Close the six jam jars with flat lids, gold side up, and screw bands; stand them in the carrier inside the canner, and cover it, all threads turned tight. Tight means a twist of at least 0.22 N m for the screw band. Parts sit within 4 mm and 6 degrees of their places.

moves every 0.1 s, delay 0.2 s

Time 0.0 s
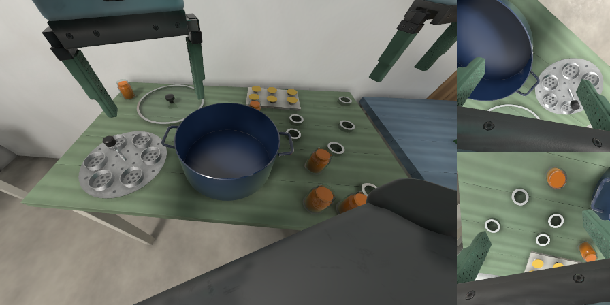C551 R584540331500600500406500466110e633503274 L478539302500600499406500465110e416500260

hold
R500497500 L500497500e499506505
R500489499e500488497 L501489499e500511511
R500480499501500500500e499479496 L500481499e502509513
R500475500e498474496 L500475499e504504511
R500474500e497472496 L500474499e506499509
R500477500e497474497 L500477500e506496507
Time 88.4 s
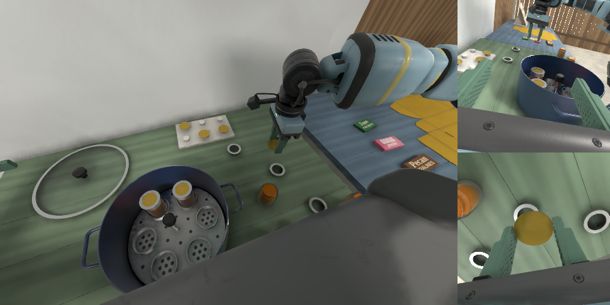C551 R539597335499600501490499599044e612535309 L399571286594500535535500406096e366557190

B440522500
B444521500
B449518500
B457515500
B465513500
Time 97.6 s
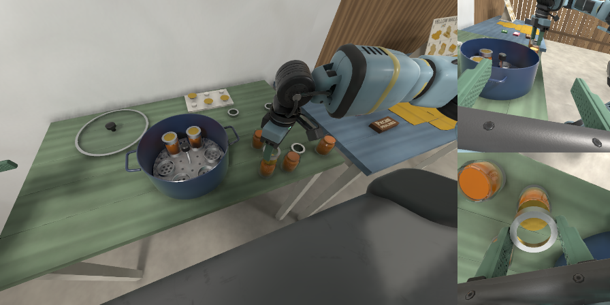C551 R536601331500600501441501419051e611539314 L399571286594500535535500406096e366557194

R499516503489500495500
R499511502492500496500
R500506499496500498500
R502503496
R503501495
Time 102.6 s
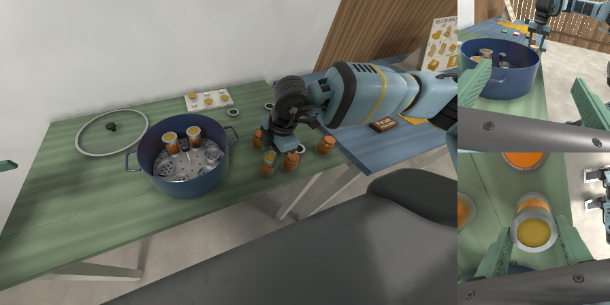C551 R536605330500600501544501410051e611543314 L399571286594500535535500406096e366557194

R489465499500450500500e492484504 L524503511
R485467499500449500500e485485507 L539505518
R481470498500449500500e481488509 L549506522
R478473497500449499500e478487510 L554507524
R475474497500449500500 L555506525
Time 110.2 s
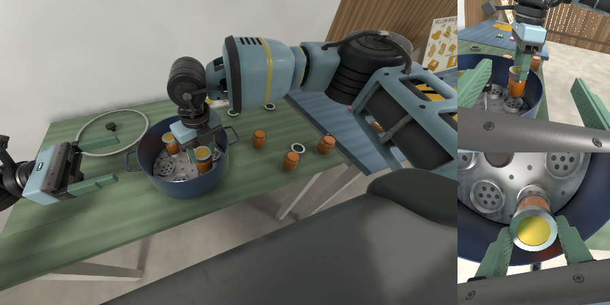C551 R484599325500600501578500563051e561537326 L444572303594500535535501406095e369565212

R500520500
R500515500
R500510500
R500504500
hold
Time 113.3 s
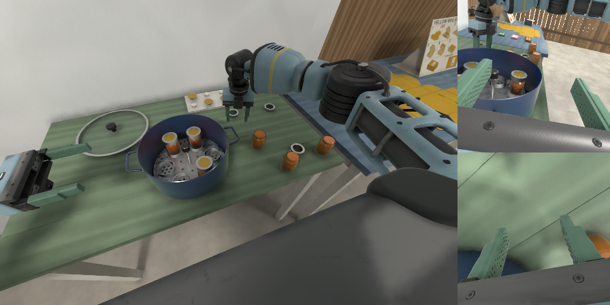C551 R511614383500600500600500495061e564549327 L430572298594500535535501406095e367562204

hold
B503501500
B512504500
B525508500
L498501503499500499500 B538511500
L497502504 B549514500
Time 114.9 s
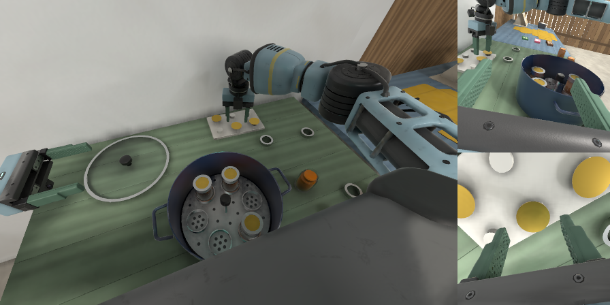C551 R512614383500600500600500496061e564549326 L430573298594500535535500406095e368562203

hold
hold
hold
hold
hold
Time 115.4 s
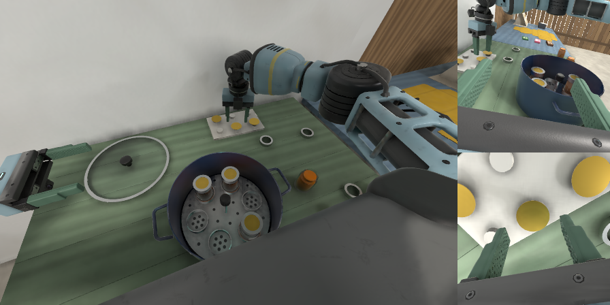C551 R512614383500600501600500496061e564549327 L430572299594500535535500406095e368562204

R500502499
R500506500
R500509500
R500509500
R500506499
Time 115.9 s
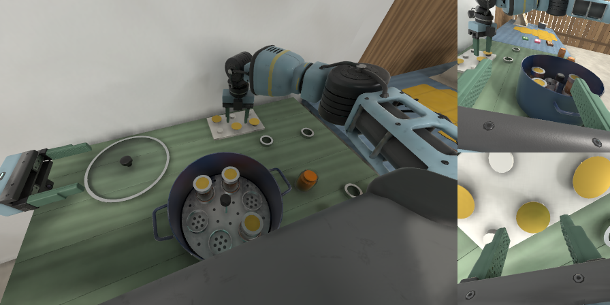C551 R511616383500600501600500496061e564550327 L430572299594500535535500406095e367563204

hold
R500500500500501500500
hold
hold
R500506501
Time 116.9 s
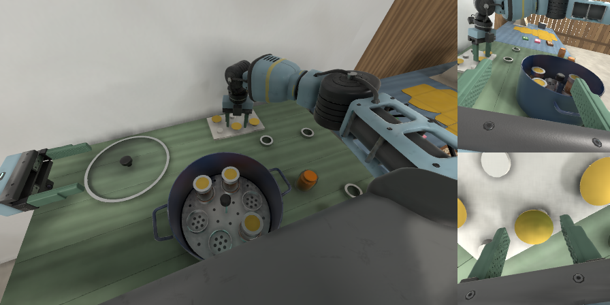C551 R511622383500600501600500495061e562553326 L430572299594500535535500406095e367562204

hold
R500500500500500500480
hold
hold
hold
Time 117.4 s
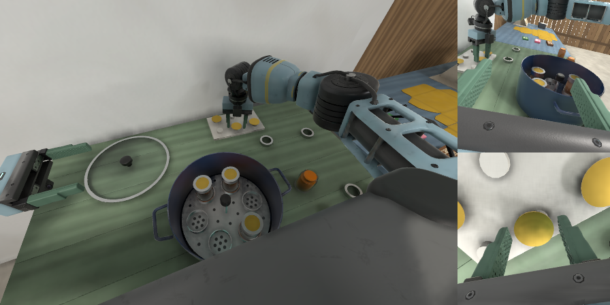C551 R511623383500600501600500495044e562553326 L430572299594500535535500406095e367563204

R500500500500500500496
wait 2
R505489497500498500500
R512479492500496500500
R526478484500495500500
R537484476500494500500
R546487470499493500500
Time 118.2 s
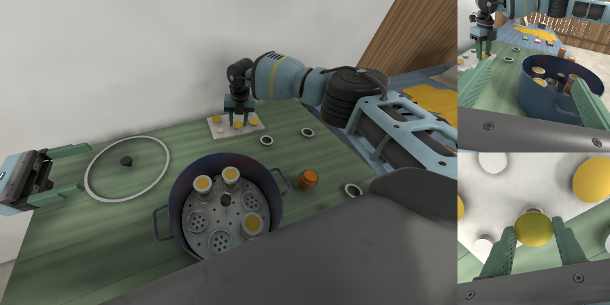C551 R515617381500600501600500499044e572549327 L430572299594500535535500406095e368563204

R551488467499492500500
R554491465499491500500
R555492464499491500500
R555493464499491500500e556493469
R555493464500491500500
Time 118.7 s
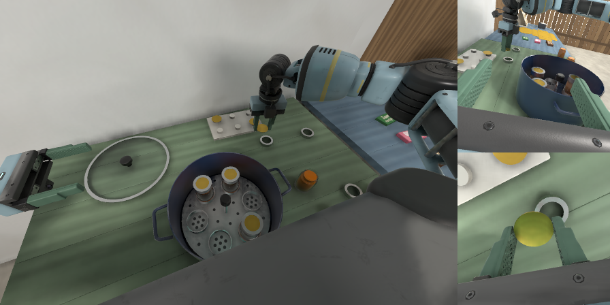C551 R541611364500600501599500513044e606545317 L430572299594500535535500406095e367563204

R554493464500491500500
R555493464499491499500
R555492465499491499500
R554493465499492500500
R554493465499492500500
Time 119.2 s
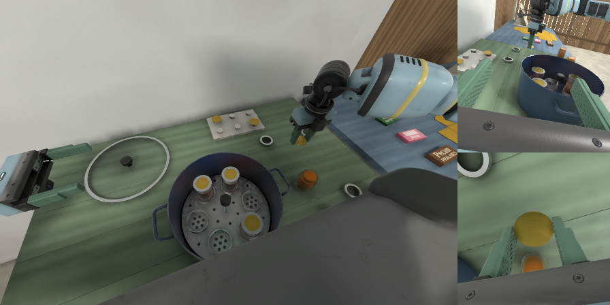C551 R570607345500600501596500529044e633544294 L430573299594500535535500406095e367563204

R554493465500491500500
R554493465500491499500e525506438
R554493465500491499500e519508437
R554493465499491500500e513510437
R554493465499492500500
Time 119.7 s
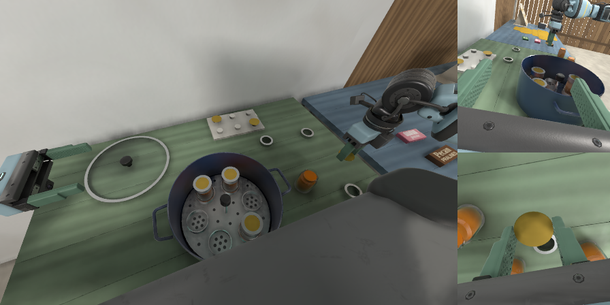C551 R600602326500600501590499545044e649547261 L430572298594500535535500406095e367562204

R550494467500492499500
R545494471500493499500
R535495478500494500500e497503465
R524497485499496500500e497506480
R513498492e498504491
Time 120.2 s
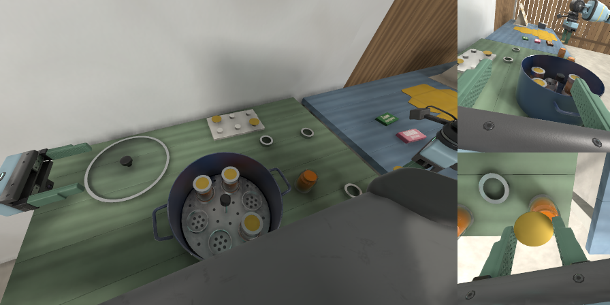C551 R627599309500600501582500557044e650550233 L430572299594500535535500406095e367563204

R505499498500499499500e500499495
hold
hold
hold
R500500500
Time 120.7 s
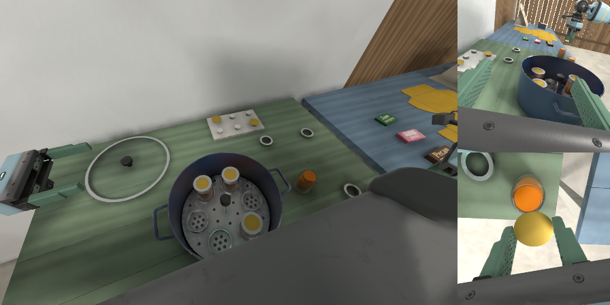C551 R631600306500600501580499560044e649551231 L430573299594500535535500406095e367563204

R498502501e500507502 Le498504499
R493508506
R488514511
R490519510
R495522505
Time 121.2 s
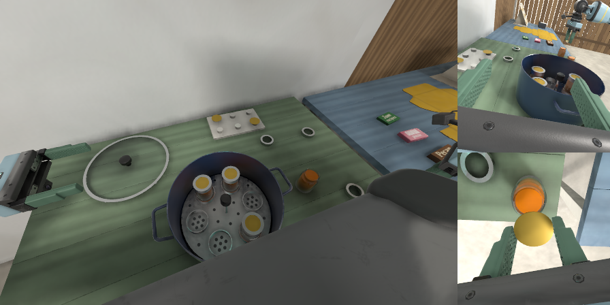C551 R630599307500600501580499560044e650550233 L430571298594500535535500406095e367561203

R499518501
R500512500
Re500505498
hold
hold
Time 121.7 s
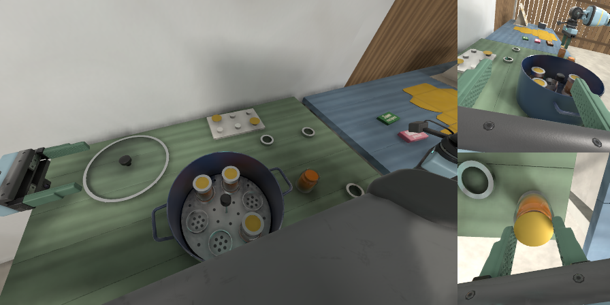C551 R628608309500600501580499560044e650550235 L430571298594500535535500406095e367562203

R500499500
R500491500
R501482499
R504478495
R508478491
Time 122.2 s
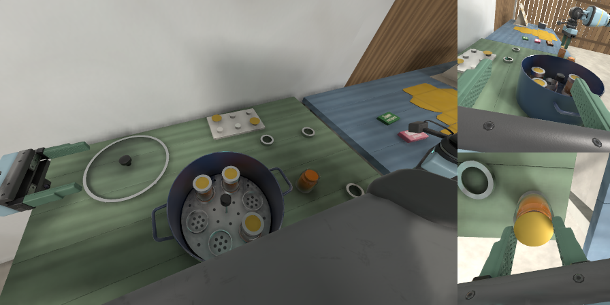C551 R628606309500600501580499560044e650550234 L430571298594500535535500406095e367562203

R509484490
R507491492
R503496496
R501499499
hold
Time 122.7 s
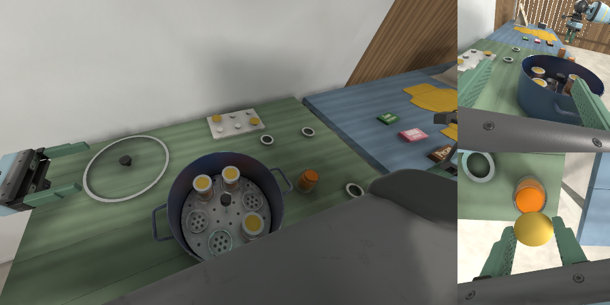C551 R631597305500600501580499560044e649549230 L430571298594500535535500406095e367562203

hold
R494507507e501505509
R489515512
R491521511
R496522506
R498518502
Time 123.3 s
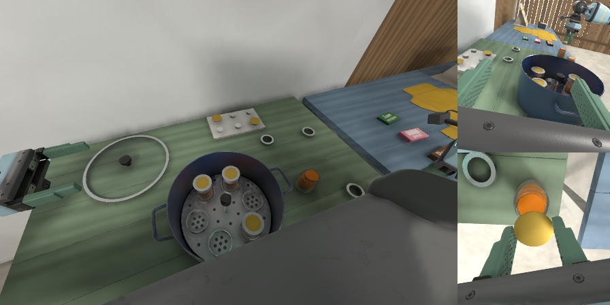C551 R628601308500600501580499560044e650550234 L430571298594500535535500406095e367561203

R499512500
R500506500
hold
hold
R500501500500500500516
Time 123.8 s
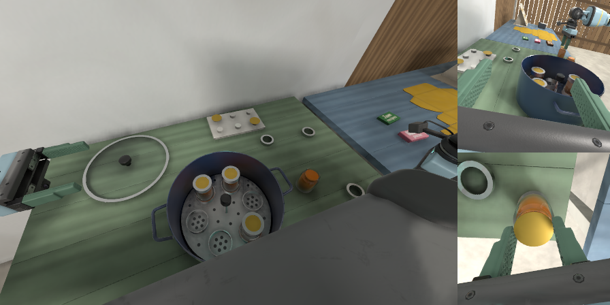C551 R628608309500600501580499560044e650549235 L430571298594500535535500406095e367561203

hold
hold
hold
R500493501500498500511
R499480502500494500500e500501503
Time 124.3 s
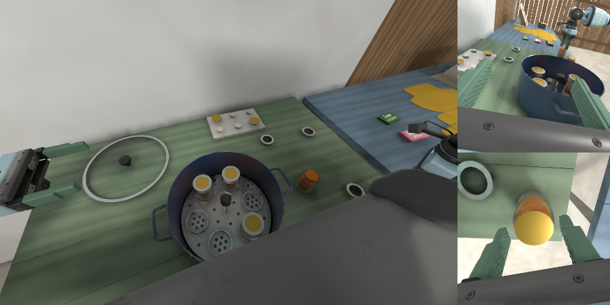C551 R628608309500600501580499560060e650549235 L430571298594500535535500406095e367561203

R491478514500487500500e501500519
R479487535500478500500e502497543
R471499550500473500500e500495560
R468507555500471500500
R468511554500471500500
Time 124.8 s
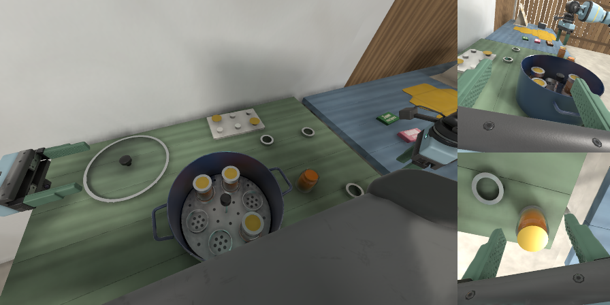C551 R620602322500600501559499581071e650549251 L430571298594500535535500406095e367562203

R467513553500471500500
R467513553500471500500
R467513554501470500500
R468513554501470500500
R468513554501471500500e464497553
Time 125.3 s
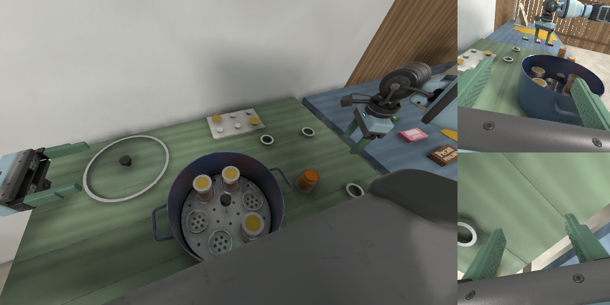C551 R602608351500600500508500600071e640545284 L430571298594500535535500406095e367562203

R470515550501473500500
R475516544501475500500
R482519531500480500500
R491518518501487500500
R497513507501493500500
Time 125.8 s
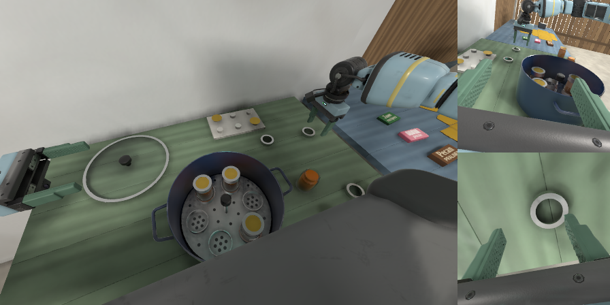C551 R587616375500600500461500592071e621546307 L430571298594500535535500406095e367561203

R500506501
hold
hold
hold
hold
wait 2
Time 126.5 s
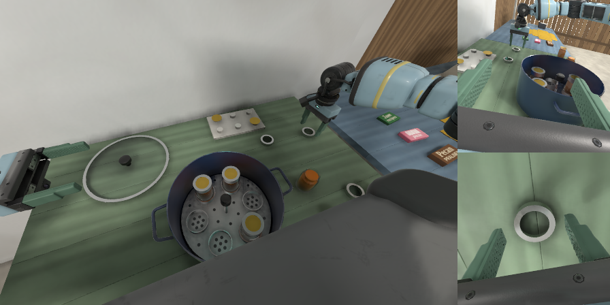C551 R587620377500600500455500589071e619547309 L430571298594500535535500406095e367561203

R501500500
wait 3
R500508501
R500515502
R500516501
R500512501
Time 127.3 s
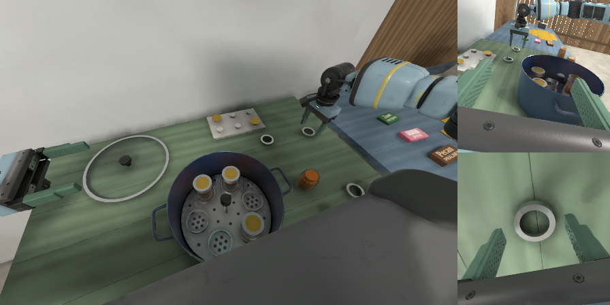C551 R587622377500600501455500589071e618548309 L430571298594500535535500406095e367562203

R500506500
hold
hold
R500500500500499500469
hold
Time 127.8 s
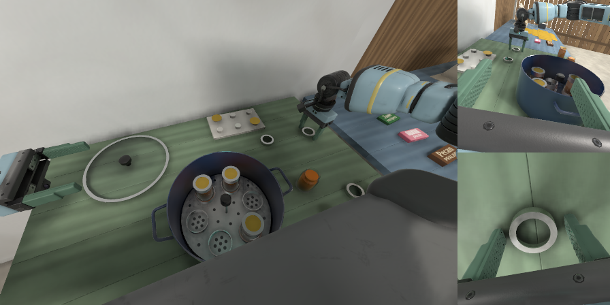C551 R587626377500600500455500589071e618550310 L430571298594500535535500406095e367561203

hold
hold
hold
hold
R503488496500497500500
R507477489500493500500
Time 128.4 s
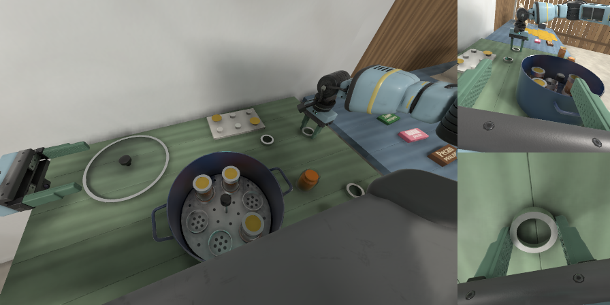C551 R587626377500600500454500589051e617550310 L430571298594500535535500406095e367561203

R516472474500487500500
R524474460500483500500
R530476452500481501500
R531478449499480500500
R531480448499479500500
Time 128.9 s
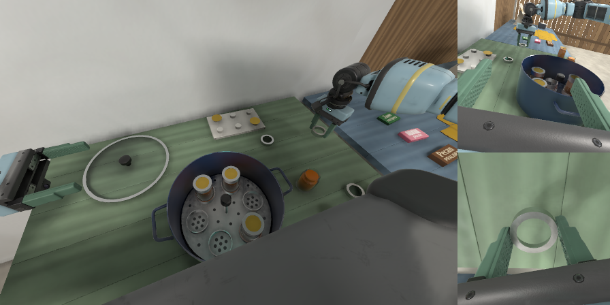C551 R595614364500600501437499577051e633545294 L430571298594500535535500406095e367561203

R531482448499479500500
R532482448499480500500
R532483447499480500500e520505442
R532484447500480500500e515508439
R531486448500480499500e509509440
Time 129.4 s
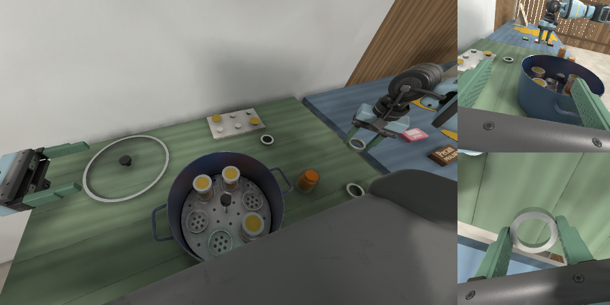C551 R612604337500600501412500548051e648546264 L430571298594500535535500406095e367562203

R529489453499482499500e504508447
R525495459499484500500
R516502473499488500500
R509507485499493500500
R504506494499497500500
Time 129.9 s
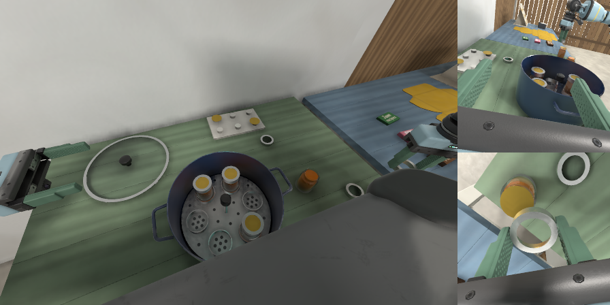C551 R627599312500600501401500517051e650550237 L430571298594500535535500406095e367562203

hold
hold
hold
R501507501496500504500
R501515502493500507500
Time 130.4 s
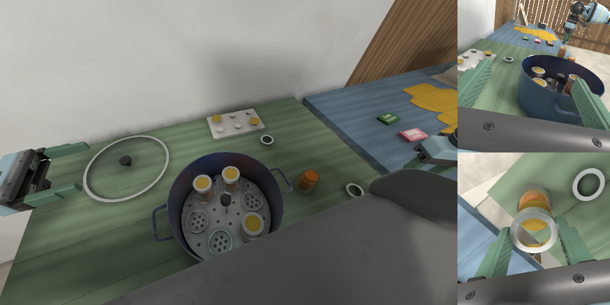C551 R628601310500600500401500513051e650550236 L430571298594500535535500406095e367562203

R501515503492500508500
R501511501493500507500e501503510
R499506499
R497503497499500501500
R496501495
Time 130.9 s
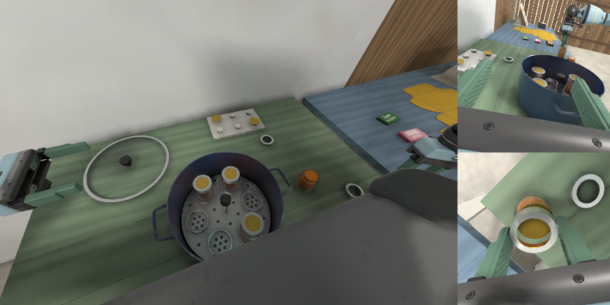C551 R628608310488599488401490513051e650551241 L430571298594500535535500406095e367562204

R496500495
R497501498502500498500
R499503500504500496500
R500504500506500495500
R500504500507500494500
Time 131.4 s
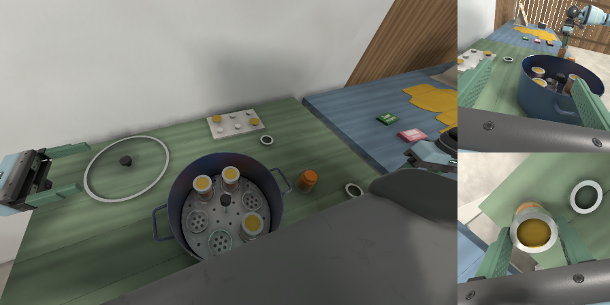C551 R627608309492599491401493513051e650551239 L430572298594500535535500406095e367562204

R501503501506500494500
R501503501504500496500
R501502501502500498500
hold
hold
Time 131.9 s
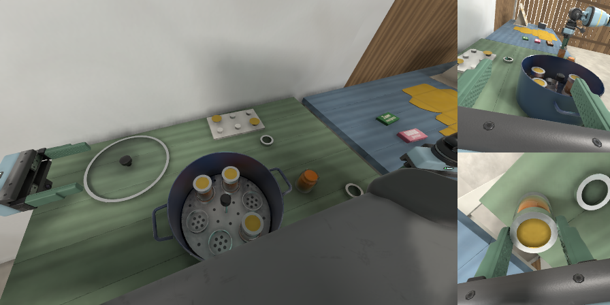C551 R627610309500600500401500513051e650550236 L430572298594500535535500406095e367562204

R500501500500523500500e500503498
R500502500500546500500e500505498
R500502500500555500500
R500503500500555500500e500505499
R500503500500556500500
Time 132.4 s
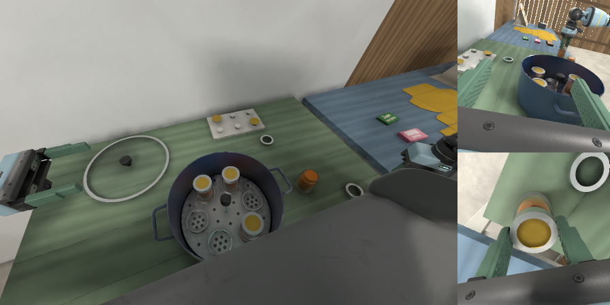C551 R627610309500600500421500562051e650551236 L430571298594500535535500406095e367562204

R500504500500556500500e500504501
R500504500500556500500e499504500
R500504500500556500500e499506500
R500504500500556500500e500504498
R500504500500556501500e500502498
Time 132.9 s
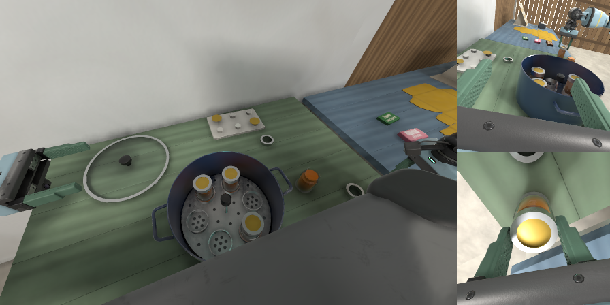C551 R627610309500600500513500599051e650553235 L430571298594500535535500406095e367562204

R500504500500556501500e499504500
R500504500500556500500e499506500
R500504500500556500500e499505501
R501504500500555500500e500503498
R501504500500555500500e499505500
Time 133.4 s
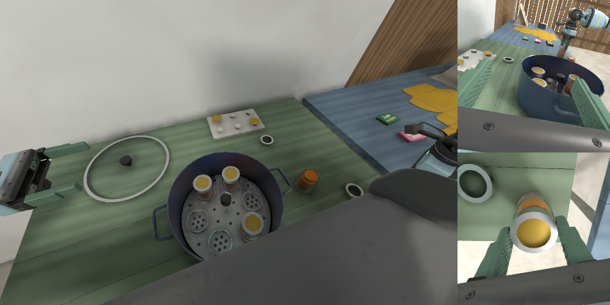C551 R627610310500600500592500540051e650555236 L430571298594500535535500406095e367562204

R501504500500556500500e499506500
R501504500500556501500e499504500
R500504500500556500500e500504498
R500504500500556500500e499505500
R500504500500556501500e499506499
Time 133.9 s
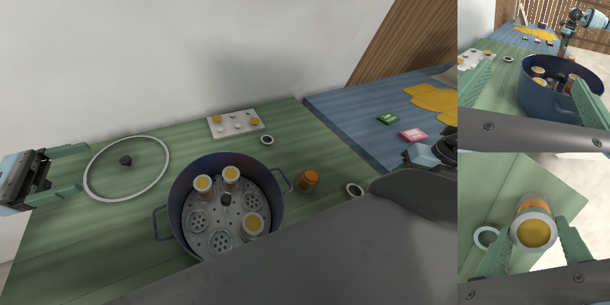C551 R628610309501600500581500442051e649557235 L430571298594500535535500406095e367562203

R500504500500556501500e499504500
R500504499500556501500e499505498
R500504499500556501500e499505497
R500504500500556500500e499506499
R500504500500556500500e499507498
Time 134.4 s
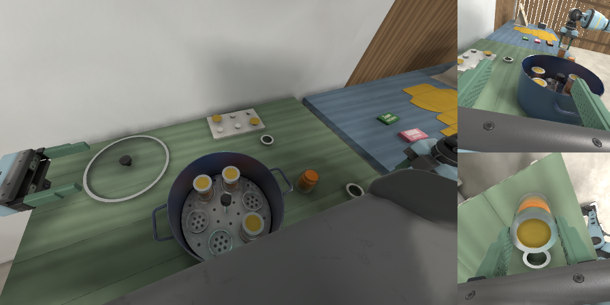C551 R628610309500600500491500400051e649560235 L430571298594500535535500406095e367562203

R500504500500552500500e499507498
R500504500500533500500
hold
R500504500501502500500
hold
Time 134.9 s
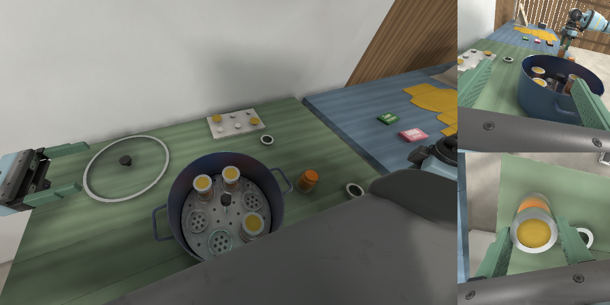C551 R628610309500600500429500430051e649562235 L430571298594500535535500406095e367562204

R501502500
R501494500500496500500
R499484500500491500500
R494472499500481500500
R487466498500470500500e504478506
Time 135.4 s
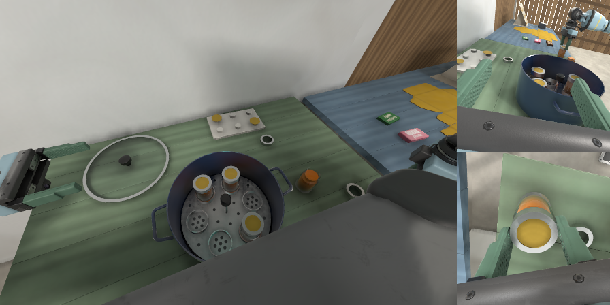C551 R627607309500600500433500426051e648561235 L430571298594500535535500406095e367562203

R473464499500461500500e506468512
R460467499500455500500e504473520 Le500500501
R451473498500452500500e501487528
R446478497500451500500e500494536
R445482497500451500500e498494543
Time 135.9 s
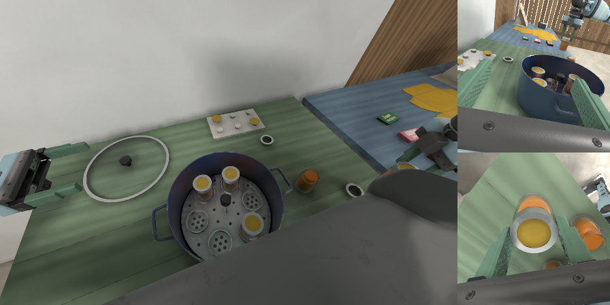C551 R611590308500600500500500400051e650550243 L430571298594500535535500406095e367562203

R444485497500451500500
R443488497499451500500
R442488497499450500500
R442489497500450500500
R442489497500451501500
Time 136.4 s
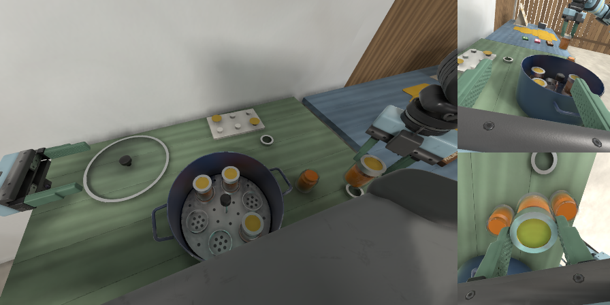C551 R580582306501600500580499441051e646544270 L430571298594500535535500406095e367562203

R442489498500451501500e464480561 Le500501500
R442488498500451500500e457478559
R443488498500451500500e452479554
R442488498499451501500e446481548 L501500499
R442488498500451501500e441482542 L510503496
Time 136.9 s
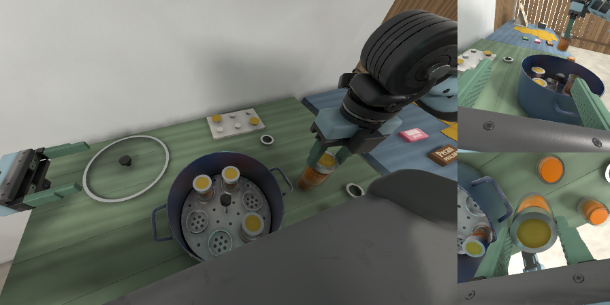C551 R549576304501600500596499529051e625534302 L430571298594500535535500406095e367562203

R442489498500451500500e440486537 L522508492
R442489498500451501500e438490530 L535510489
R442489498500451501500e438493524 L546512489
R443488498500450501500e438495518 L553511493
R443489498500450500500e438497513 L555509499
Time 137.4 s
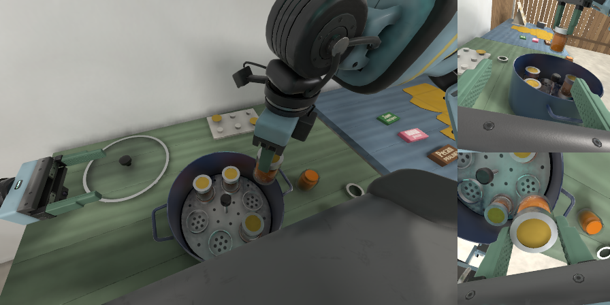C551 R518570303500600500534500594051e592527321 L445575294594500535535500406095e368564203

R442491498500451500500e439499508 L554505508
R442491498500452501500e442500503 L552501515
R447494499500455501500e446503499 L546500516
R453498499500460501500e456497495 L538500514
R467503499500470501500e471490493 L526500510
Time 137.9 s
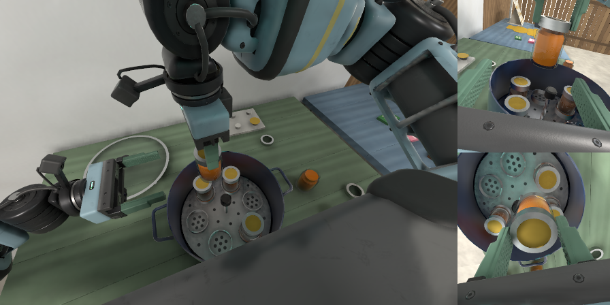C551 R487566301500600500447500584051e559527324 L473577298594499535535500406095e373572220

R481505500500481501500 L517500506
R492504501500491500500 L509500503
hold
hold
hold
